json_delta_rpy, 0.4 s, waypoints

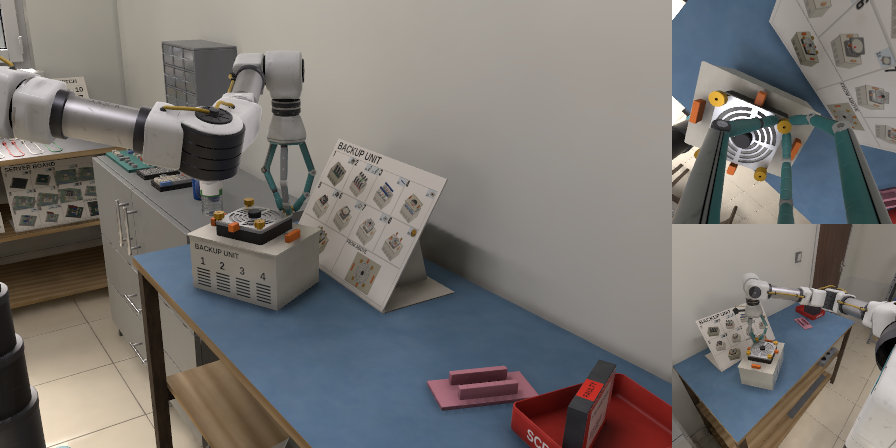R 615 -162 999, 0 0 -100, 37 -93 0, 21, tips 0 -17 199, 14 8 200, -13 12 200. Base. Camera -37 -1368 1463, 51 79 -35, 84 -54 1

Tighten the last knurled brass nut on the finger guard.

{"arm": {"position": {"x": -12.7, "y": -1.2, "z": 42.4}, "rotation": {"roll": -0.1, "pitch": -0.1, "yaw": -2.0}, "grip": 0.29, "thumb": {"thumb_x": 0.0, "thumb_y": -17.2, "thumb_z": 0.0}, "index": {"index_x": 15.0, "index_y": 9.4, "index_z": -0.1}, "middle": {"middle_x": -16.0, "middle_y": 5.3, "middle_z": 0.0}}, "base": {"forward": -0.1, "left": 0.0, "turn_left": 0.0}}
